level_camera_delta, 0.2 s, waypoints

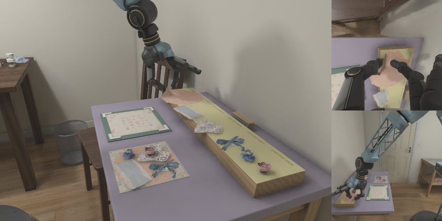R 13 300 896, 33 94 12, 88 -35 31, 19, tips 0 -23 176, 30 124 157, 0 20 178, -30 124 157. Base. Camera 373, 0 42 91, 100 -1 0

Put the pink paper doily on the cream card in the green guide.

R506501501494500516495t500503500i500501499m500499501r500501499 B500500500
